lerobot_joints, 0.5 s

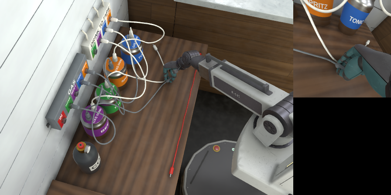R joints 24 67 60 20 -43 -14, 589 -161 784, -12 27 -96, 94 -27 -19, 11, tips 15 33 122, 24 60 122, 7 59 123, -8 28 66, -16 31 57. Torso joints 709. Base. Camera 226 662 2155, 26 -42 -87, -85 -52 0
{"j1.pos": 23.6, "j2.pos": 66.5, "j3.pos": 60.1, "j4.pos": 20.0, "j5.pos": -43.1, "j6.pos": -13.8, "grip.pos": 12, "thumb_x.pos": 14.6, "thumb_y.pos": 33.2, "thumb_z.pos": 121.9, "index_x.pos": 24.1, "index_y.pos": 60.4, "index_z.pos": 122.3, "middle_x.pos": 6.8, "middle_y.pos": 58.7, "middle_z.pos": 123.0, "ring_x.pos": -7.9, "ring_y.pos": 27.7, "ring_z.pos": 66.2, "little_x.pos": -16.2, "little_y.pos": 30.8, "little_z.pos": 57.1, "t1.pos": 708.5, "forward.pos": 0.0, "left.pos": 0.0, "turn_left.pos": 0.0}

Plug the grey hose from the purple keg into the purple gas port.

{"j1.pos": 25.8, "j2.pos": 65.7, "j3.pos": 31.8, "j4.pos": 12.1, "j5.pos": -46.4, "j6.pos": 0.8, "grip.pos": 0, "thumb_x.pos": 17.9, "thumb_y.pos": 56.4, "thumb_z.pos": 111.8, "index_x.pos": 21.8, "index_y.pos": 48.3, "index_z.pos": 118.4, "middle_x.pos": 5.5, "middle_y.pos": 45.7, "middle_z.pos": 117.0, "ring_x.pos": -7.9, "ring_y.pos": 27.7, "ring_z.pos": 63.9, "little_x.pos": -16.2, "little_y.pos": 31.4, "little_z.pos": 56.7, "t1.pos": 708.5, "forward.pos": 0.1, "left.pos": 0.1, "turn_left.pos": 0.0}
